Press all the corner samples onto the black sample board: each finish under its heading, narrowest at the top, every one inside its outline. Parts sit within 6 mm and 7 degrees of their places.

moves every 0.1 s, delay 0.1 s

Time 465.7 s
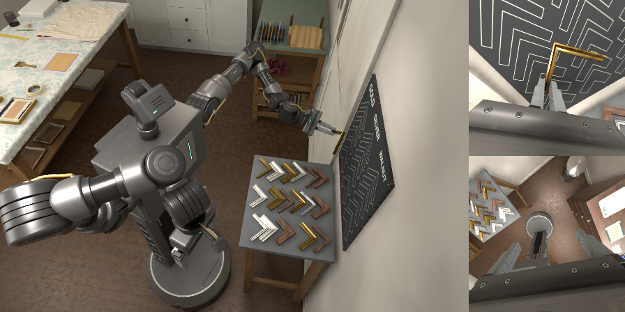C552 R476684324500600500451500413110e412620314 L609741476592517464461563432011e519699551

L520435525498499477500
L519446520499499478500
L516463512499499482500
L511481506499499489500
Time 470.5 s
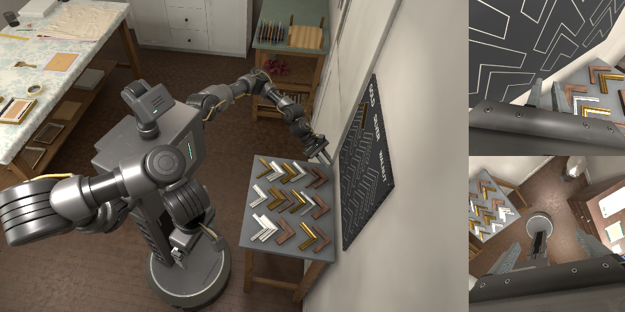C552 R477684324500600500451500413110e412620314 L606784455561560448423528443020e527730540

L470561480515499526500
L470561483516496526500
L472559487516494524500
L479552492514494520500
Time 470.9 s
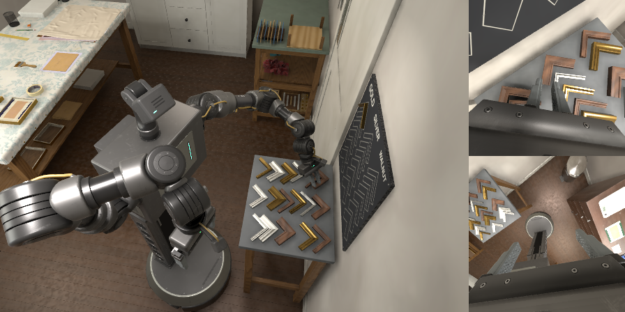C552 R476684324500600500451500413110e412620314 L595809446534587464417509444020e537743522

L488541497510495514500
L494523500506497508500
L497509501
hold
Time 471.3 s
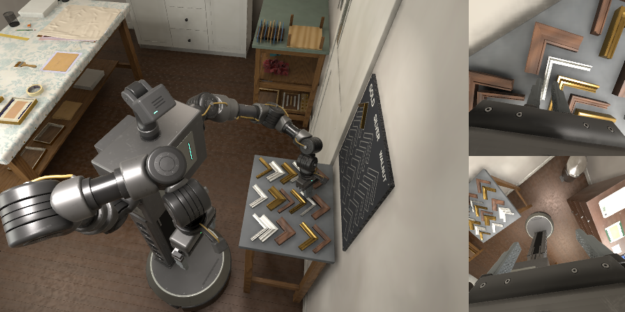C552 R477684324500600500451500413110e412620314 L589827444516597479420500440020e542750507

hold
hold
L500508500
L500516500500499500500
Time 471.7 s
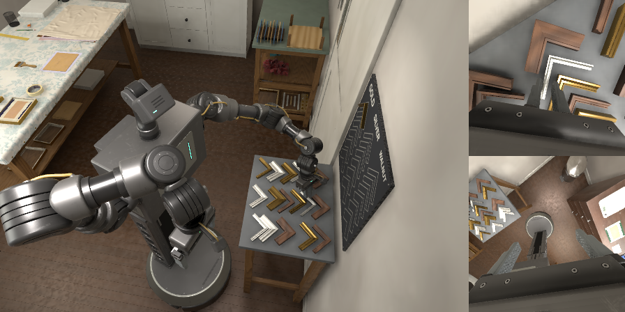C552 R476684324500600500451500413110e412620314 L589827444516597480420500439020e542751506

L500516501
L500510501500500499480
L500505501
L499502500500500500500
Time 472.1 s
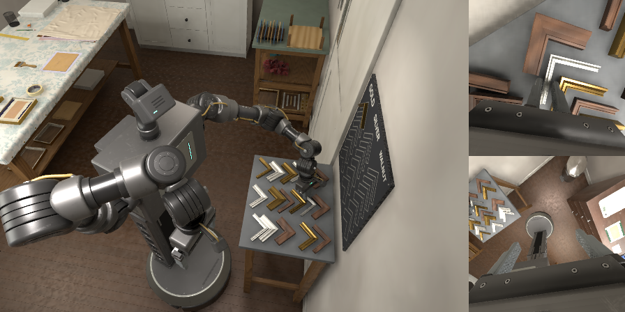C552 R477684324500600500451500413110e412620314 L589832444516597480421500439020e541753505

hold
hold
hold
L500498500
L500485500
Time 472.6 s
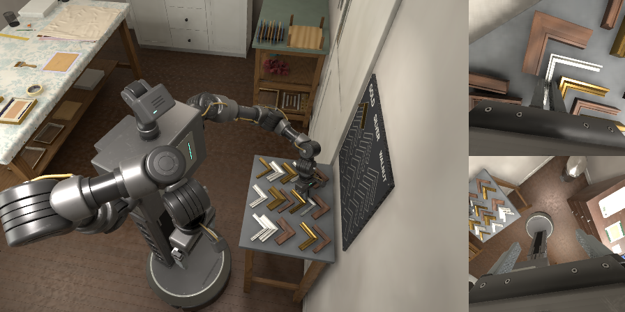C552 R477684324500600500451500413110e412620314 L589833444516597480421500439011e541753505

L501470500500500499500
L503457500499500493500
L504449499498500486500
L508443499497501480500e496479530
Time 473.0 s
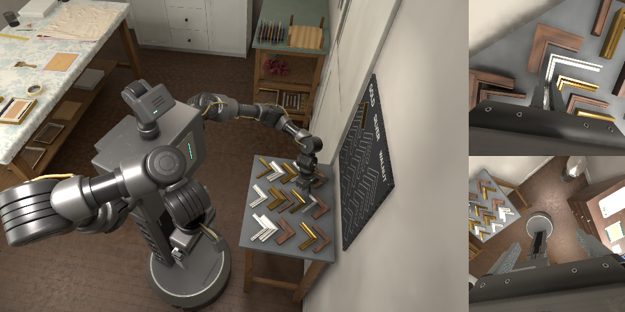C552 R477684324500600500451500413110e412620314 L589822444520596479421503439011e542749508

L512439498496501475500
L514439498495501473500
L515439497495501472500
L515437497495501472500
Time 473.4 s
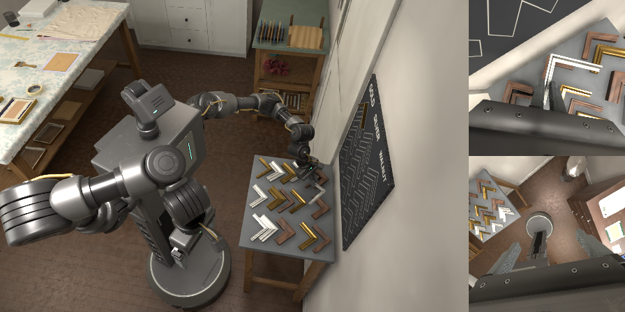C552 R476684324500600500451500413110e412620314 L594798444549583475425526439011e539741520

L514434498495501472500
L513431498495501472500
L512429498496501473500
L511427498496500473500
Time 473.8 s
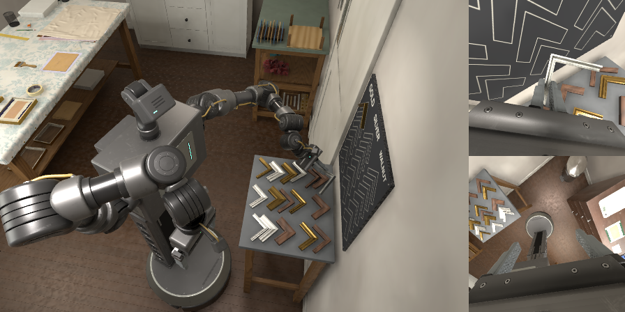C552 R477684324500600500451500413110e412620314 L599771443577556469439549437011e535736530

L510427498496500474500e489499512
L510426499496500475500e491506507
L511425500496501475500
L513427500496501475500
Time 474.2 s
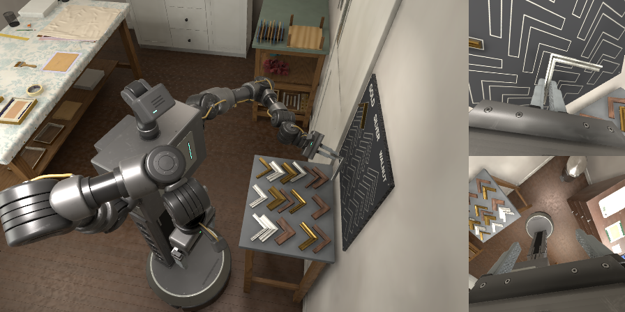C552 R476684324500600500451500413110e412620314 L603741442591524466459564435011e531734535

L514430500496500474500
L515447500496499477500
L514468500497499482500
L510486500498499489500
